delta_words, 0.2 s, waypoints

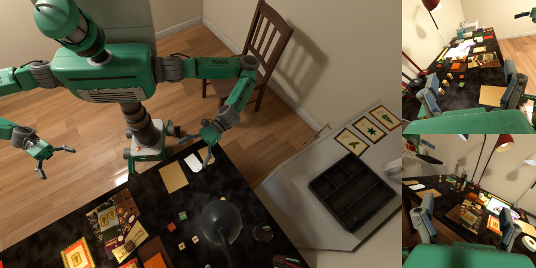R -567 740 267, 85 7 -53, -52 -10 -85, 116. L -49 704 291, -70 20 -69, -70 2 72, 116. Base. Camera 988, -1 88 48, 100 1 0

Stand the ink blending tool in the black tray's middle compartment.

R near 1 tipaway 0 L near 1 tipaway 0 B516538460
